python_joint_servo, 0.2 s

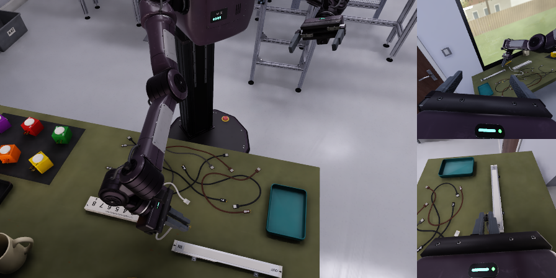R joints 64 17 45 35 85 -101 11, 628 -449 93, 47 51 -72, 74 -67 0, 9. L joints 4 61 2 138 -32 7 -129, 453 80 337, 50 -86 -7, -81 -43 -40, 110. Torso joints 689. Camera 903 -545 822, -52 32 -79, 52 85 0
right.servo_j([1.119, 0.304, 0.781, 0.612, 1.475, -1.768, 0.187])
right.gripper.move(0.009)
left.servo_j([0.068, 1.062, 0.037, 2.400, -0.562, 0.125, -2.251])
left.gripper.move(0.110)
torso.move(0.689)

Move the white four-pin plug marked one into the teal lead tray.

right.servo_j([1.037, 0.207, 0.636, 0.758, 1.446, -1.898, 0.304])
right.gripper.move(0.000)
left.servo_j([0.065, 1.062, 0.039, 2.400, -0.561, 0.127, -2.251])
